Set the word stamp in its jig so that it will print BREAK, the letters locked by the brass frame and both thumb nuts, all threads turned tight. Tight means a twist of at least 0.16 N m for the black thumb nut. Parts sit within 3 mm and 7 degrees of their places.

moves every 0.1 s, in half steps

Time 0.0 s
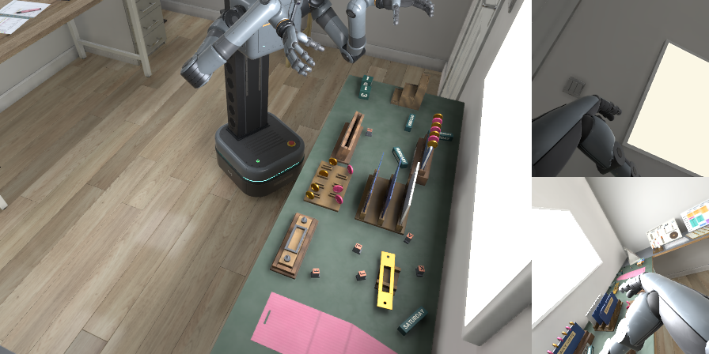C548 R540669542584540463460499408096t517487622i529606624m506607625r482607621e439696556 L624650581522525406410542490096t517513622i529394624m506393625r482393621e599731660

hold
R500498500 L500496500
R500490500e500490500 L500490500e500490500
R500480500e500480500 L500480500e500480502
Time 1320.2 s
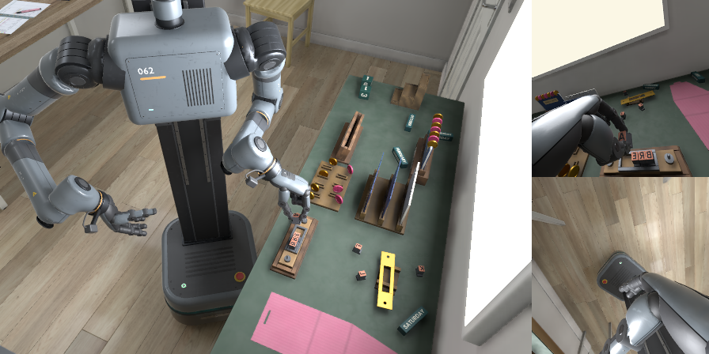C548 R419720410588540527456589512096t517487622i529606623m506607625r482607621e329668459 L522712412512594469401513502003t517468623i525441625m506455563r486458556e502691514

L492498492500504500500
L484496483500506502500
L481498478500508502500
L481502480500508500500
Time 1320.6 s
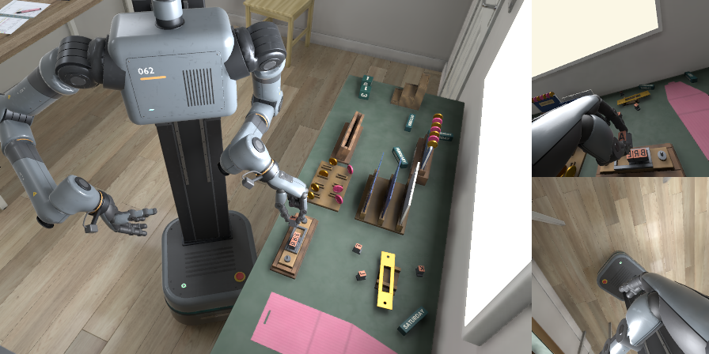C548 R419720410588540527456589512096t517487622i529606623m506607625r482607621e329668459 L519711409510594469401512506003t517468623i525441625m506455563r486458556e502693511

L489502488
L497502497
hold
hold
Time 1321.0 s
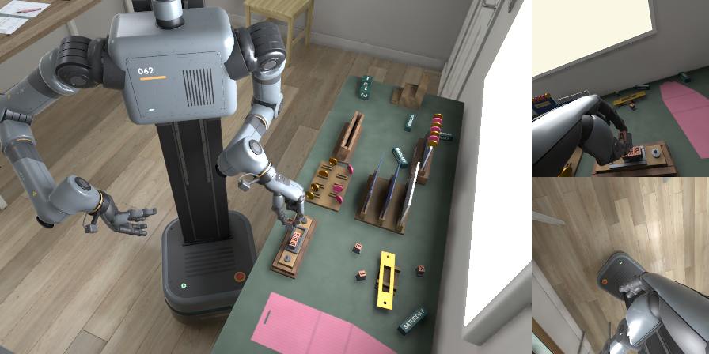C548 R419720410588540527456589512096t517487622i529606623m506607625r482607621e329668459 L518712408509594468401512508003t517468623i525441625m506455563r486458556e502693510

B500500502
B500500511
B500500529
R502500500 B500500546
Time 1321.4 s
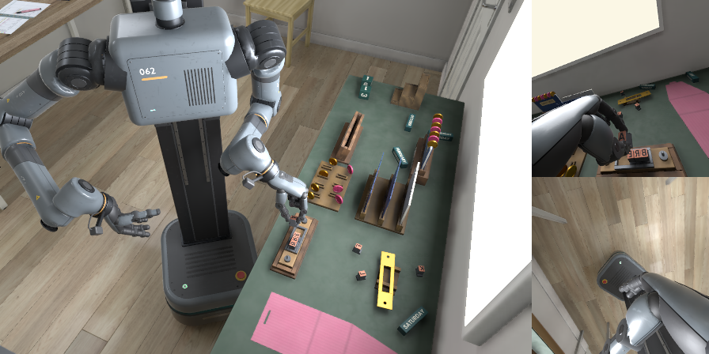C548 R423721409586540532456589509096t517487622i529606623m506607625r482607621e330668455 L522712412511594469401513502003t517468623i525441625m506455563r486458556e501693512

L502500502 B500500553
B500500547
B500500531
B500500512
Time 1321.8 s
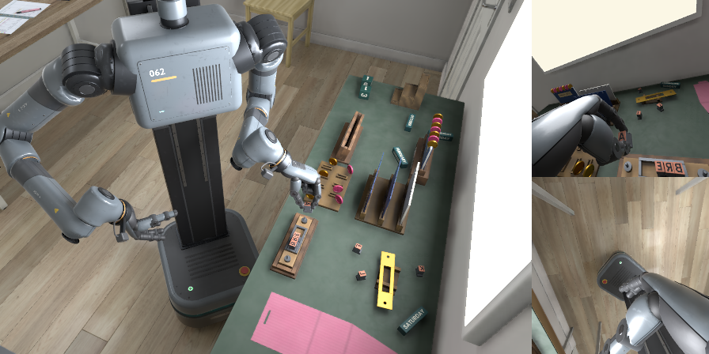C548 R433721407581540542455589504096t517487622i529606623m506607625r482607621e335668440 L531712423515594470401512490003t517468623i525441625m506455563r486458556e496693521

L498498498
hold
hold
hold
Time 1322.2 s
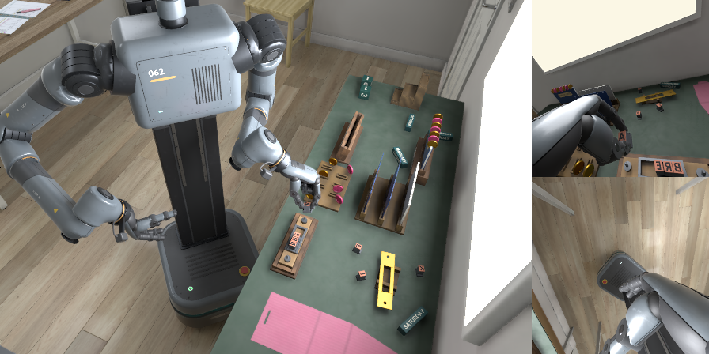C548 R433721407582540542455589504096t517487622i529606623m506607625r482607621e335668440 L530712422515594470401512491003t517468623i525441625m506455563r486458556e496693520

hold
hold
L507498511500496500500
L513496520500494500500
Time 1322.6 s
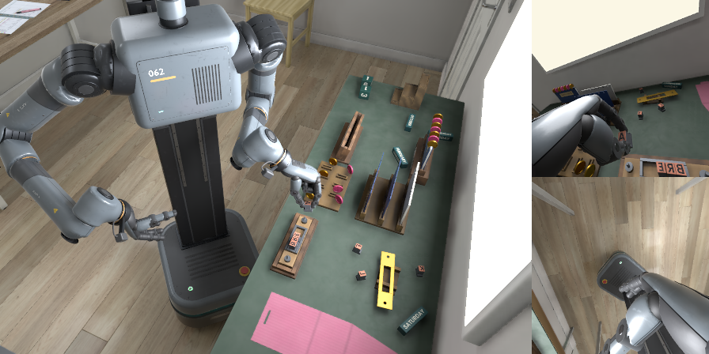C548 R433721407582540542455589504096t517487622i529606623m506607625r482607621e335668440 L531711424515594471401512489003t517468623i525441625m506455563r486458556e496693521

L516500523500494500500
L516502523500492500500
L509502514
hold
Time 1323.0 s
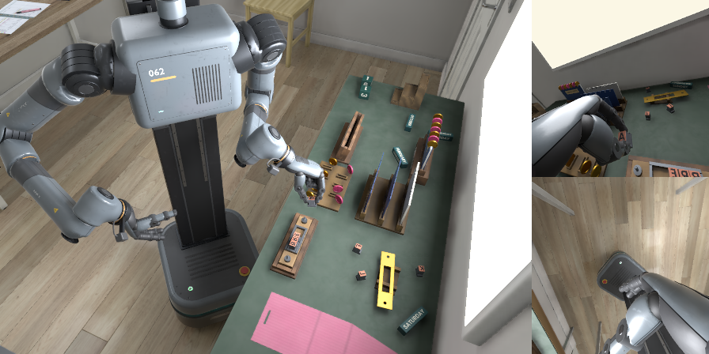C548 R433721407582540542455589504096t517487622i529606623m506607625r482607621e335668440 L534712427516594471402512485003t517468623i525441625m506455563r486458556e495691524

L500500500
hold
B500500499
B500500489
B500500471
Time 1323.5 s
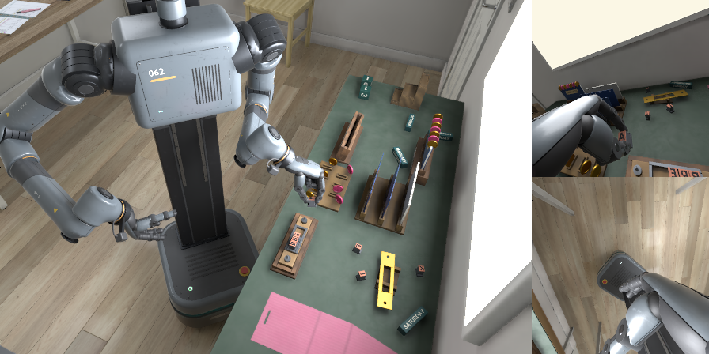C548 R432720407582540541455589504096t517487622i529606623m506607625r482607621e335668441 L533712427516594471402512486003t517468623i525441625m506455563r486458556e496691524

R498500500 L498500498 B500500453
B500500447
L498500500500500498500 B500500453
B500500468
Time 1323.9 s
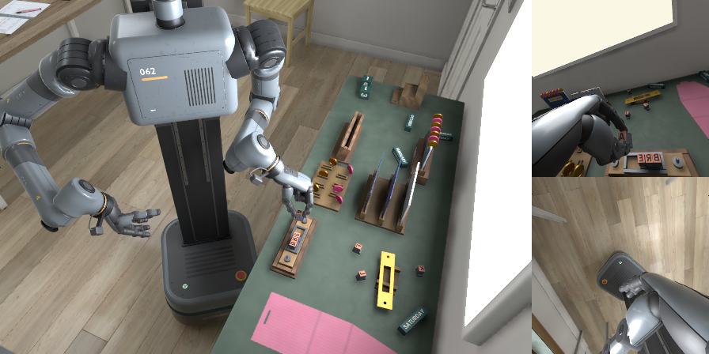C548 R421721409587540529456589511096t517487622i529606623m506607625r482607621e329668457 L523712414512594469401513500003t517468623i525441625m506455563r486458556e501691515

hold
R504500499 L504500501
hold
L500500500
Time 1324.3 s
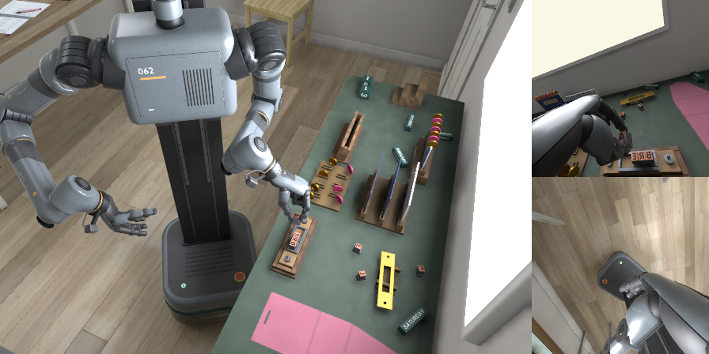C548 R420721410588540527456589512096t517487622i529606623m506607625r482607621e329668459 L522712412512594469401513502003t517468623i525441625m506455563r486458556e501691514

hold
hold
hold
L500500498
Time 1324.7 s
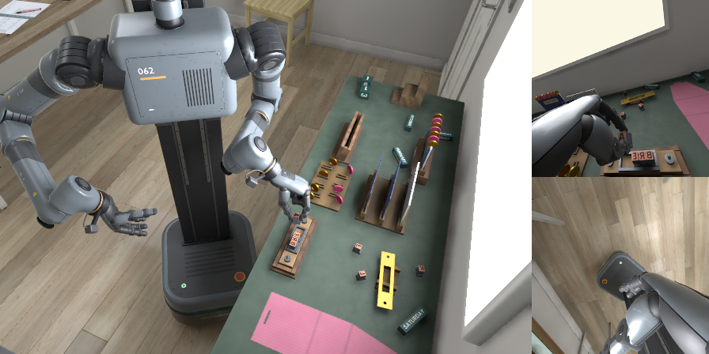C548 R420721410588540527456589512096t517487622i529606623m506607625r482607621e329668459 L522712412512594469401513502003t517468623i525441625m506455563r486458556e501691514

L492498492500504502500
L484496483500506502500
L481498480500508502500
L483502479500508500500
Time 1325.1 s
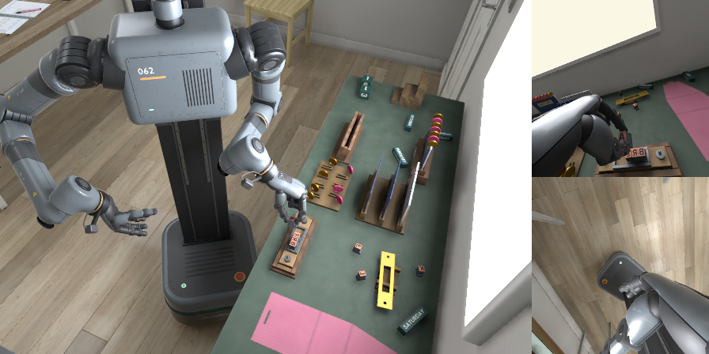C548 R419721410588540527456589512096t517487622i529606623m506607625r482607621e329668459 L519711409509595469401512507003t517468623i525441625m506455563r486458556e501693512

L489502488
hold
hold
hold
B500500505
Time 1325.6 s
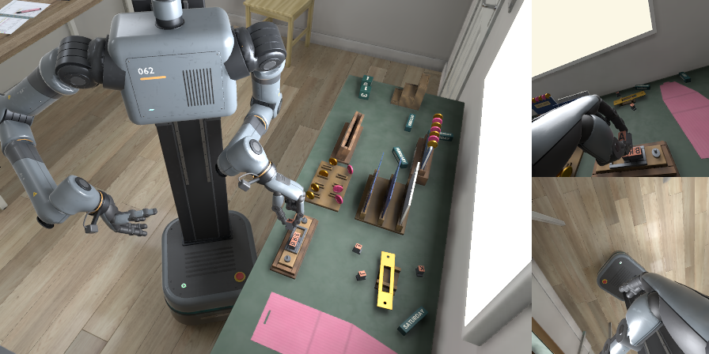C548 R419721410588540527456589512096t517487622i529606623m506607625r482607621e329668459 L518712408509594468401512508003t517468623i525441625m506455563r486458556e501693510

B500500520
B500500539
B500500551
R504500499 L504502501 B500500551
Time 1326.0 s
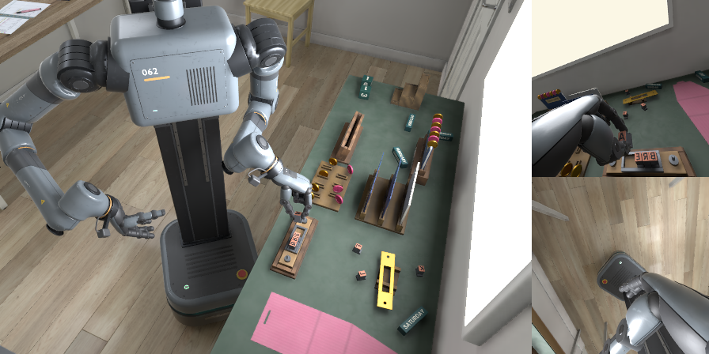C548 R427721408585540535455589507096t517487622i529606623m506607625r482607621e332668448 L525712416512594469401512498003t517468623i525441625m506455563r486458556e498693516

B500500540
B500500522
L496498499
R496500501
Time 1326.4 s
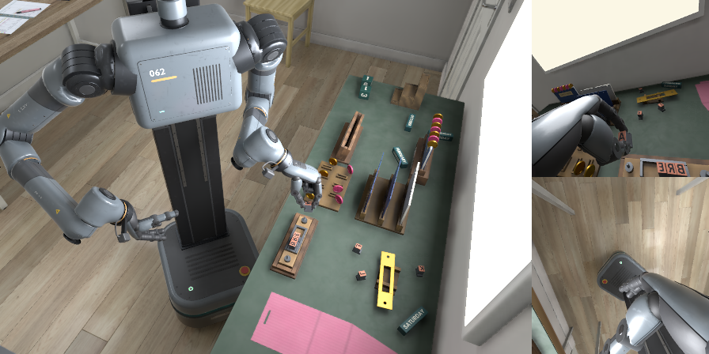C548 R434721407581540542455589504096t517487622i529606623m506607625r482607621e335668439 L531712423515594470401512490003t517468623i525441625m506455563r486458556e495693521

hold
hold
hold
hold
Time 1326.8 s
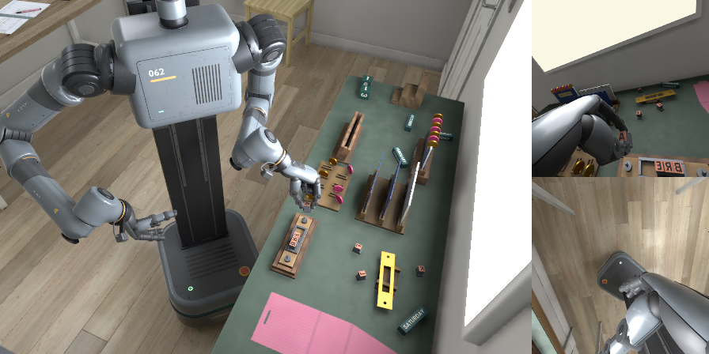C548 R433721407582540542455589504096t517487622i529606623m506607625r482607621e335668440 L530712422515594470401512491003t517468623i525441625m506455563r486458556e496693521

hold
L506498509500496500500
L513496520500494500500
L516498525500494500500
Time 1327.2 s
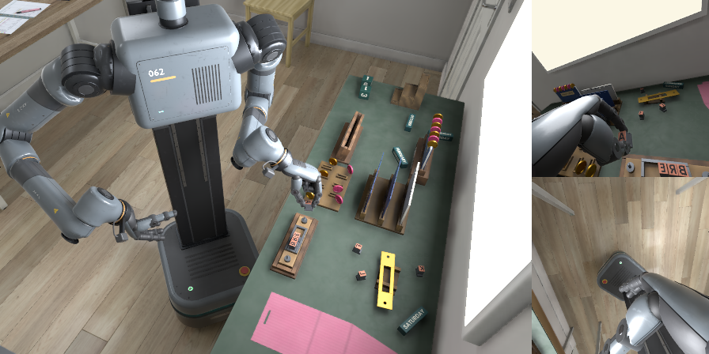C548 R433721407582540542455589504096t517487622i529606623m506607625r482607621e335668440 L532711424515594471401512488003t517468623i525441625m506455563r486458556e495692522

L516502523500492498500
L509502514
hold
hold
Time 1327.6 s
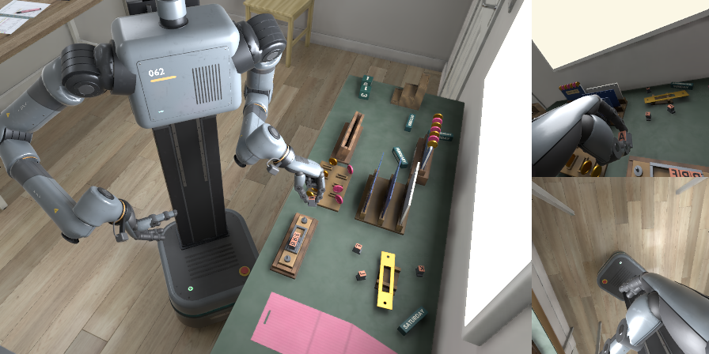C548 R433721407582540542455589504096t517487622i529606623m506607625r482607621e335668440 L534712428517594471402513485003t517468623i525441625m506455563r486458556e495691524

hold
B500500495
B500500480
B500500461
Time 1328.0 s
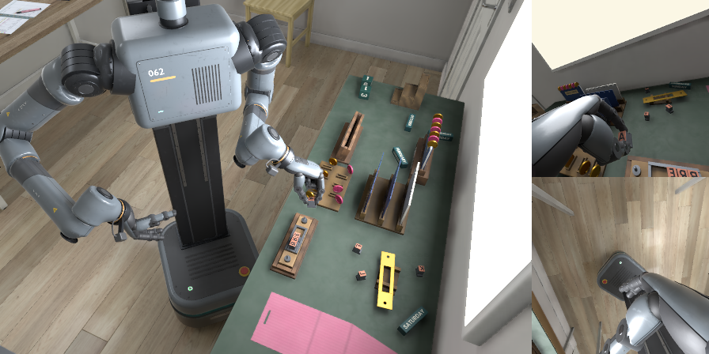C548 R432721407582540540455589505096t517487622i529606623m506607625r482607621e334668442 L533712426516594471402513487003t517468623i525441625m506455563r486458556e495691523

R498500500 L498500498 B500500449
B500500449
R498500500 B500500460
B500500478
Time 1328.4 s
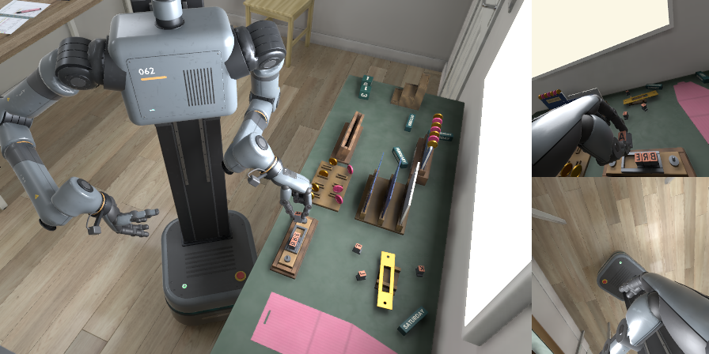C548 R420721410588540528456589511096t517487622i529606623m506607625r482607621e329668458 L522712413512594469401513501003t517468623i525441625m506455563r486458556e500691515

hold
R504500499
L502500502
hold
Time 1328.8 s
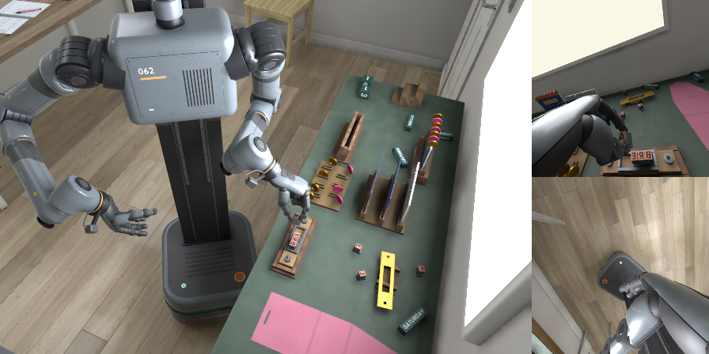C548 R420721410588540527456589512096t517487622i529606623m506607625r482607621e329668459 L522712412512594469401513502003t517468623i525441625m506455563r486458556e501691514

hold
hold
L500500498
L492498492500504502500
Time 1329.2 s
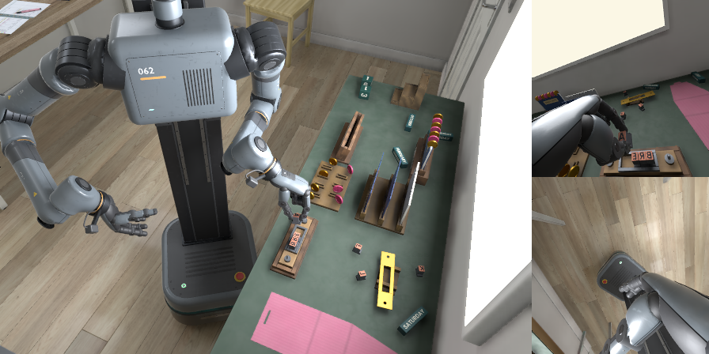C548 R420721410588540527456589512096t517487622i529606623m506607625r482607621e329668459 L522712412511594469401513502003t517468623i525441625m506455563r486458556e501691514

L484496483502506502500
L481498478500506500500
L481502480498508500500
L489504488
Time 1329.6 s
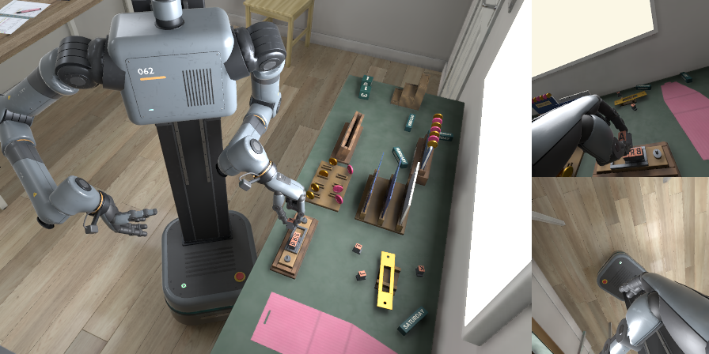C548 R420721410588540527456589512096t517487622i529606623m506607625r482607621e329668459 L518712408509594468401512508003t517468623i525441625m506455563r486458556e500693511

L497502497
hold
hold
B500500501
B500500511
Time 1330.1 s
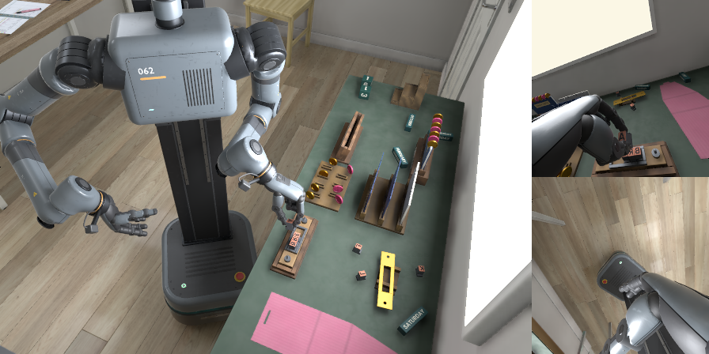C548 R420721410588540527456589512096t517487622i529606623m506607625r482607621e329668459 L518712408509594468401512508003t517468623i525441625m506455563r486458556e500693511

B500500529
R502500500 L502500502 B500500546
B500500553
B500500547
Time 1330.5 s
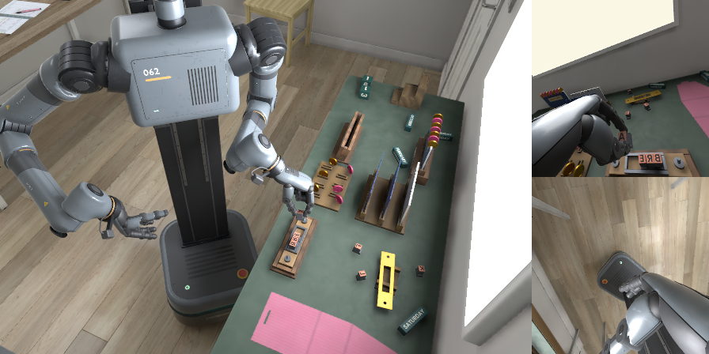C548 R429721408584540537455589507096t517487622i529606623m506607625r482607621e333668446 L527712417513594469401512496003t517468623i525441625m506455563r486458556e497693518

B500500531
B500500512
L496498499
hold
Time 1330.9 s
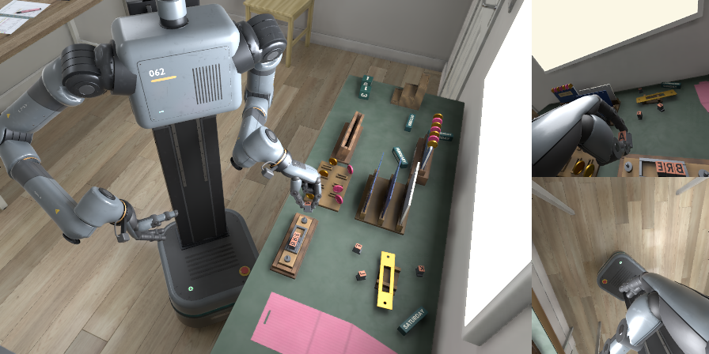C548 R433721407582540542455589504096t517487622i529606623m506607625r482607621e335668439 L530712423515594470401512490003t517468623i525441625m506455563r486458556e495693521

hold
hold
hold
hold
